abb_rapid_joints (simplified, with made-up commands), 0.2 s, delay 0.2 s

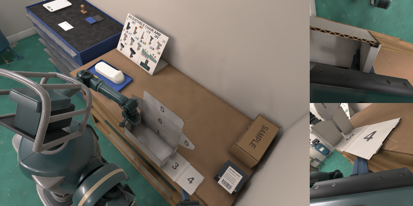R joints 53 79 -119 79 34 64 -139, 356 -394 776, 58 78 -23, 72 -63 -29, 0. L joints 72 25 -90 104 -108 86 -100, 397 52 827, 0 0 -100, -1 100 0, 9. Torso joints 376. Base. Camera 43 -411 1845, 46 38 -80, 70 -71 5
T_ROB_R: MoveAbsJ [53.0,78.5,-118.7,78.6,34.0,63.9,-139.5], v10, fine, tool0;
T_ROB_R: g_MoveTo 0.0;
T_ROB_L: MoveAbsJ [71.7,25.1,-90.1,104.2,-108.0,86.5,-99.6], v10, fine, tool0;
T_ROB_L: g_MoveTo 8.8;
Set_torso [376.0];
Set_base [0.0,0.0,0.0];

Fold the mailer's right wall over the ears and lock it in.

T_ROB_R: MoveAbsJ [58.4,84.5,-116.9,84.5,25.2,58.9,-135.3], v200, fine, tool0;
T_ROB_L: MoveAbsJ [71.7,25.1,-90.1,104.2,-108.0,86.6,-99.5], v10, fine, tool0;
T_ROB_L: g_MoveTo 0.0;
Set_base [0.0,-0.1,0.0];
